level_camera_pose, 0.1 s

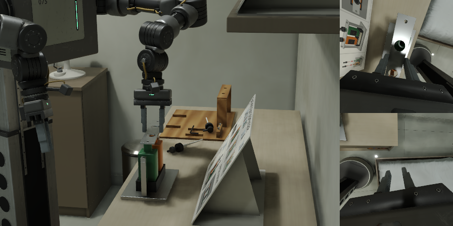R -319 490 1334, 18 96 -22, 3 -23 -97, 30. L -59 543 1630, -2 99 -17, -99 1 13, 41. Camera 733, 0 29 96, 100 1 0
R420623584518596478503477403030 L485636658498599483401501513041

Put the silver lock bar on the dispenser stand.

R420622584518596478503477403030 L484638656498599483401501516031
